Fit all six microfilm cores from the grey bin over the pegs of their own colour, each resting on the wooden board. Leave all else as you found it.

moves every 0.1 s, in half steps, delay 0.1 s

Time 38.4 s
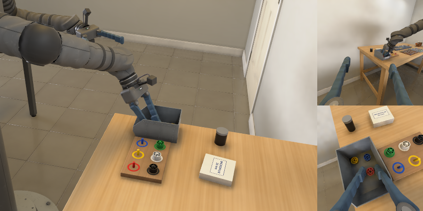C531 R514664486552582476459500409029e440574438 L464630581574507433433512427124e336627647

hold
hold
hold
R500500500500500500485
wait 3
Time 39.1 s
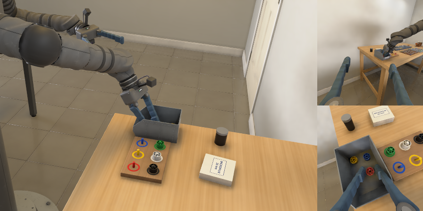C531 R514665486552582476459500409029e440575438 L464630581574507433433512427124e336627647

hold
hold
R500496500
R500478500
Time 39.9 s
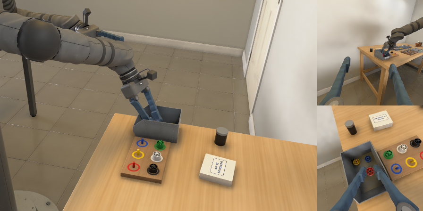C531 R515654486553582476459500409023e440568436 L464630581574507433433512427124e336627647

R484396454499492501500
R473434413499488501500
R463474386501484501500
R458506369501482501500
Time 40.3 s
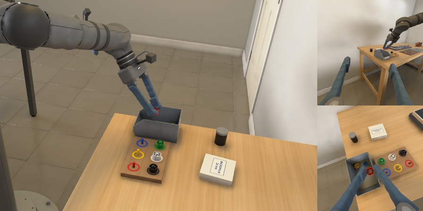C531 R512642478553582478463500407023e437560428 L464630581574507433433512427124e336627647

R456518360500482500500e416502368
R456524360500482500500e410506376
R457528362500482500500e404508384
R460538370501482501500
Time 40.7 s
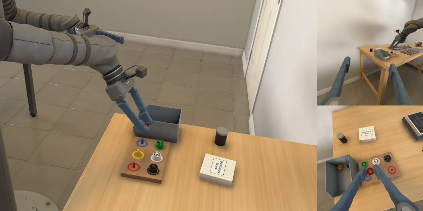C531 R505645454556582485474500404023e422560402 L464630581574507433433512427124e336627647

R465548387500484500500
R472550419500486500500
R484546449500490500500
R491536473500492500500
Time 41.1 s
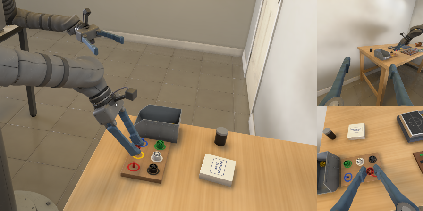C531 R501651440556582489481500402023e412563392 L464630581574507433433512427124e336627647

R496526487
hold
hold
hold
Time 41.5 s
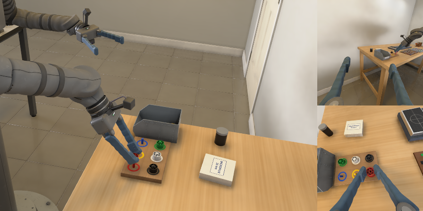C531 R500655437557582491484500401023e409566390 L464630581574507433433512427124e336627647

hold
R500502500
hold
R500504500
R500506500
R500510500
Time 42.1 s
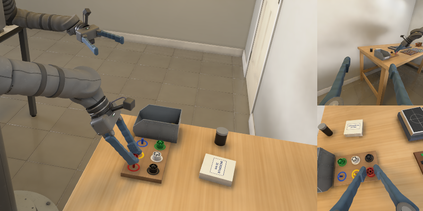C531 R500656437557582491484500401023e409566390 L464630581574507433433512427124e336627647

R500514500
R500514500
R500516500
R500516500
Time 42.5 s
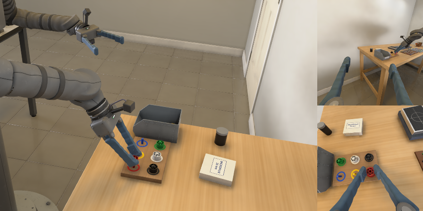C531 R500657437557582491484500401023e410567391 L464630581574507433433512427124e336627647

R500516500
R500514500
R500514500
R500514500
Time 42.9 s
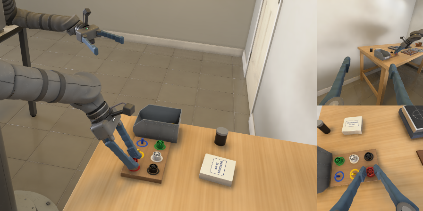C531 R500660437557582491484500401023e410569391 L464630581574507433433512427124e336627647

R500514500
hold
hold
hold
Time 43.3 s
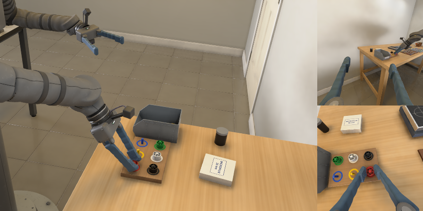C531 R500662437557582491484500401023e410570391 L464630581574507433433512427124e336627647

R500502500500500500513
hold
hold
hold
hold
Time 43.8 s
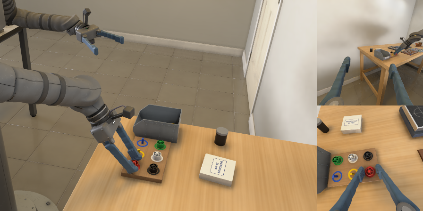C531 R500662437557582491484500401036e410570391 L464630581574507433433512427124e336627647

hold
R499498501
R496476501e497480497
R496452507
R501424527501500499500
R503412552503502497500
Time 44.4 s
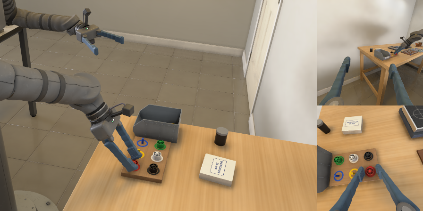C531 R500659437557582491484500401036e410568391 L464630581574507433433512427124e336627647

R511410581503502494500
R517416605503504494500e551462545
R529436624503504494500e570470568
R540458633504504493500e583480584
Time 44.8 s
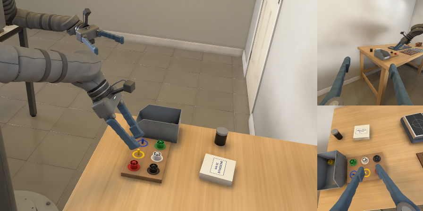C531 R501645448559581492483502402036e413562393 L464630581574507433433512427124e336627647

R549484636504504493500
R554502636504504493500
R556514632504504493500
R552520622504504493500
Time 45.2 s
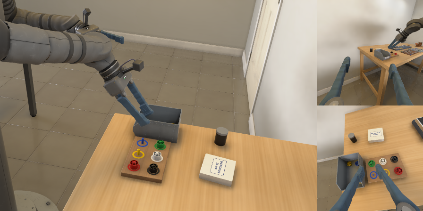C531 R509641472561578492480505402036e429561412 L464630581574507433433512427124e336627648

R544516599
R531514573503502494500
R519508543
hold
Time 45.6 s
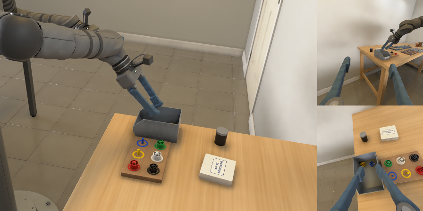C531 R515643487563577492478507403036e436565424 L464630581574507433433512427124e336627648

hold
hold
hold
R511514497500500500493
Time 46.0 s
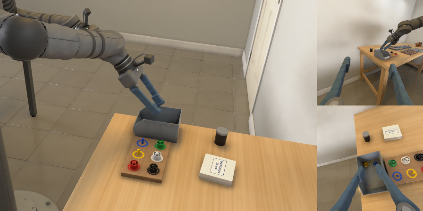C531 R516644489564576492479508403036e436566425 L464630581574507433433512427124e336627648

R524530496e507514516
R544550494
R555566494
R557566493
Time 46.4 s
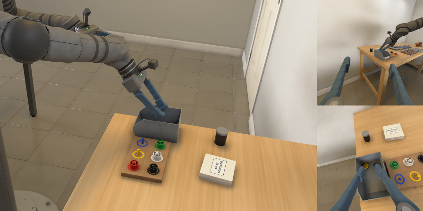C531 R521650488564577492478508403029e437569428 L464630581574507433433512427124e336627648

R551562493
R537546495
R524536496
R513526499
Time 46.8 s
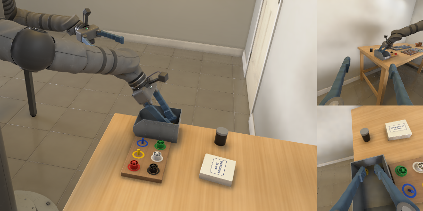C531 R528658487564577492478508403029e438575432 L464630581574507433433512427124e336627648

R506518500499498499500
R496510504499494499500
R484506509500488500500
R476506515500484500500
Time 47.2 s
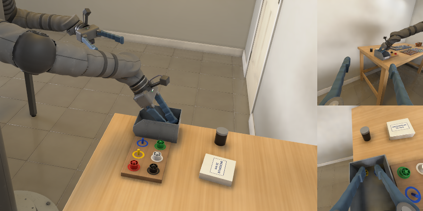C531 R529660487564576493480507402029e438578433 L464630581574507433433512427124e336627648

R471506516501482501500
R470506518501480501500
R471506516501482501500
R478500512501486501500
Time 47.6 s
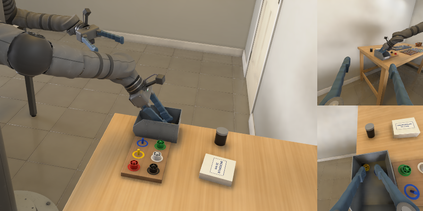C531 R525660490565576499490507401029e437577430 L464630581574507433433512427124e336627647

R487494507501494501500
R493492496498508504500
R496492487498520507500
R496496482496530510500
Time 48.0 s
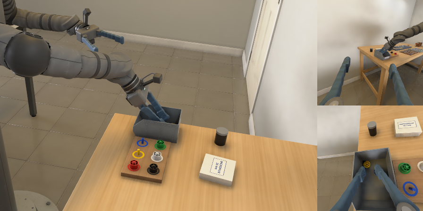C531 R522659490564577500491507401029e436577428 L464630581574507433433512427124e336627647

R495500480494536511500
R495502480494538511500
R496502479494538511500e519484549
R496502482496532510500
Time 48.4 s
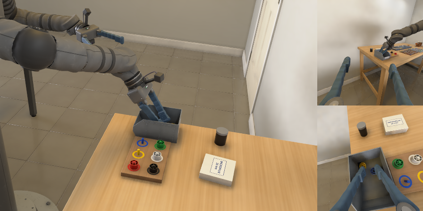C531 R522660487558580485470503405029e439575435 L464630581574507433433512427124e336627648

R496502484496526507500
hold
R497500494497510503500
hold
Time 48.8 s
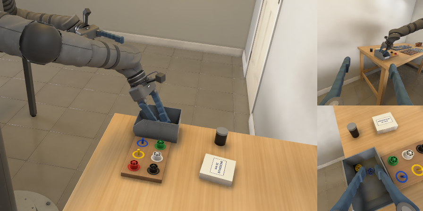C531 R521660485553582477460501408029e440573438 L464630581574507433433512427124e336627648

hold
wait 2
R501502501
R501504501
R501508501
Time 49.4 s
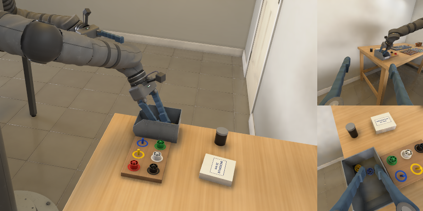C531 R521660485552582476459500409029e441573440 L464630581574507433433512427124e336627647

R501512501
R500518500
R500522500
R500522500
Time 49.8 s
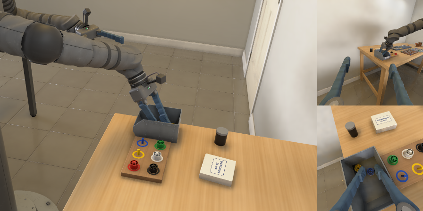C531 R521661485552582476459500409029e441574440 L464630581574507433433512427124e336627647

R500518500
hold
hold
hold
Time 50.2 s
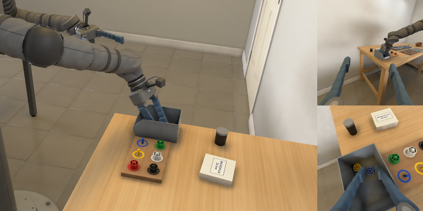C531 R521664485552582476459500409029e440576441 L464630581574507433433512427124e336627647

hold
R500500500500500500485
hold
hold
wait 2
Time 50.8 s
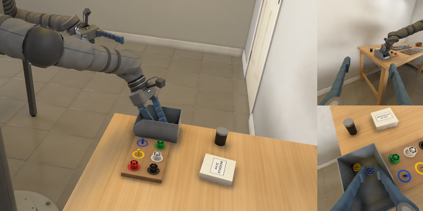C531 R521665485552582476459500409023e440576441 L464630581574507433433512427124e336627647

hold
R500488500
R500468500
R496438504
R487410510
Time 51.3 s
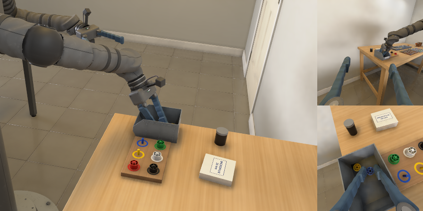C531 R521663485552582476459500409023e440575440 L464630581574507433433512427124e336627647

R474390508500498500500
R463384496500494500500
R454402469499484501500
R445432436500472503500
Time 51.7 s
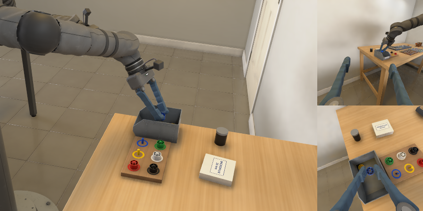C531 R518648486553581477460500408023e440565436 L464630581574507433433512427124e336627647

R441472412500462503500
R442512404501454501500
R450546418501452501500
R463574441500454500500e437536408
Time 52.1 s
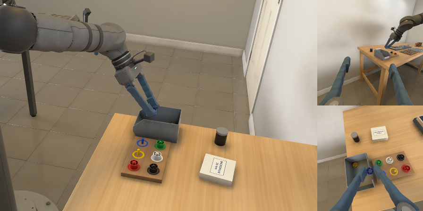C531 R510640474556582486477500403023e432559417 L464630581574507433433512427124e336627647

R477578464500462500500
R486570483500470500500
R492552491500480500500
R496536496500488500500
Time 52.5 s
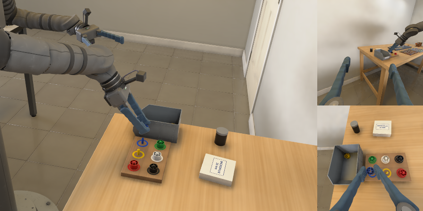C531 R505651467557582499499500400023e424565405 L464630581574507433433512427124e336627647

R499520499500492500500
hold
R500504500
R500502500
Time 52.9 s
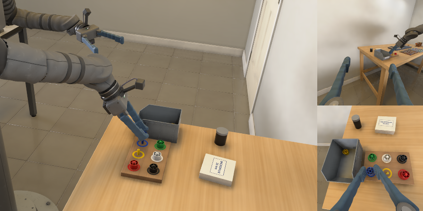C531 R505656466557582503505500400023e423568403 L464630581574507433433512427124e336627647

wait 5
R499502499
R499504499
R499508499
R500512500
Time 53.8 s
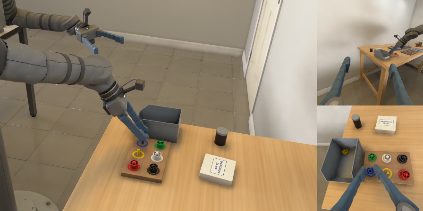C531 R505656466557582503505500400023e422568403 L464630581574507433433512427124e336627648

R500514500
R500516500
R500516500
R500516500
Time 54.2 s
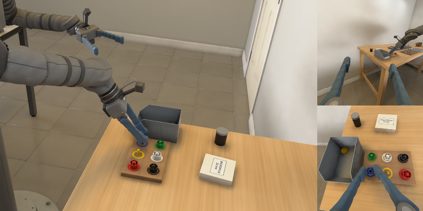C531 R505658466557582503505500400023e423569404 L464630581574507433433512427124e336627647

R500516500
R500514500
R500512500
hold
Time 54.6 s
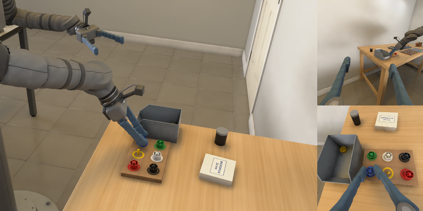C531 R505661466557582503505500400023e423571404 L464630581574507433433512427124e336627647

hold
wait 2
R500500500500500500512
hold
hold
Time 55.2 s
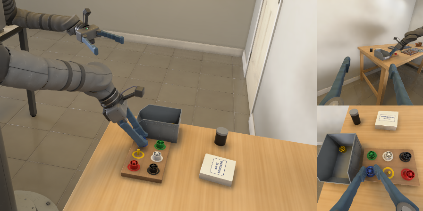C531 R505662466557582503505500400023e423571404 L464630581574507433433512427124e336627647

hold
hold
hold
R499490501
R497470500
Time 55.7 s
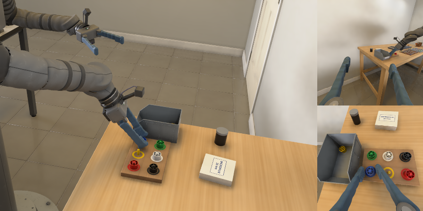C531 R505661466557582503505500400035e423571404 L464630581574507433433512427124e336627647

R496442501500502500500e496462493
R493416504500504500500e496446493
R497402517497510500500
R506402536493518501500
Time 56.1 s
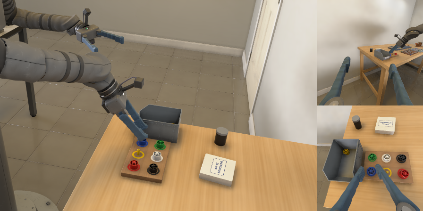C531 R504652467558582502504500400035e422567403 L464630581574507433433512427124e336627647

R527422560491522503500
R550456582490522501500
R564488591493520501500
R568512592493518501500
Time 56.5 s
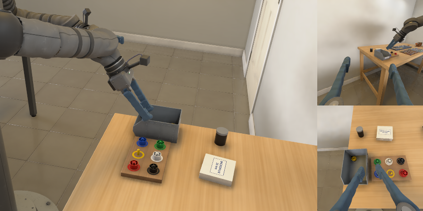C531 R510641478557582491492495400035e432559417 L464630581574507433433512427124e336627648

R562518582494514500500
R549516566496512498500
R533510543
R518506525499504499500
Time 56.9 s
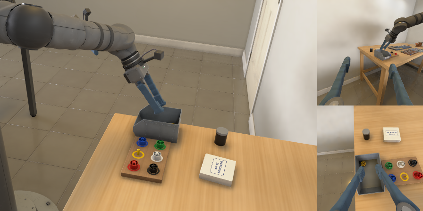C531 R518643488555582485485493401035e438561431 L464630581574507433433512427124e336627648

hold
hold
hold
hold
R514520495500500500494
